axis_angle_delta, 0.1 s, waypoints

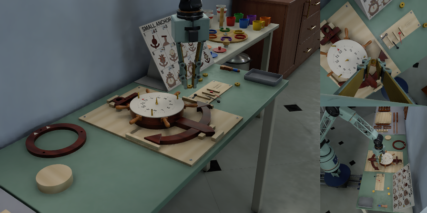R 821 -139 124, -1 -1 -100, -72 -70 2, 21. Base. Camera 175 898 657, 53 -71 -46, -80 -60 -1

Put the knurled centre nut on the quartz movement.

position: 3.4 4.9 0.4; rotation: 0.05 -0.03 1.00 18.5; gripper: 0.0
